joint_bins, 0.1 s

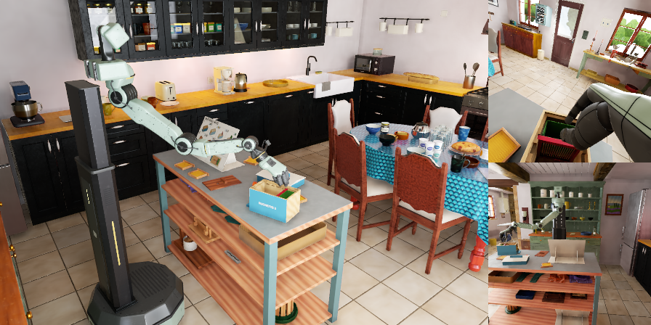R joints 56 49 52 -8 -57 40, 562 -690 182, 35 -5 -93, 3 -100 6, 3, tips 19 40 149, 22 72 150, 8 52 90, -13 48 79. Torso joints 732. Base. Camera -694 -1856 1007, 60 70 -39, 76 -65 -1

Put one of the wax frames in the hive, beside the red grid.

128 128 128 128 128 128 6 128 128 128 128 128 128 128 128 128 128 128 128 128 128 128 128
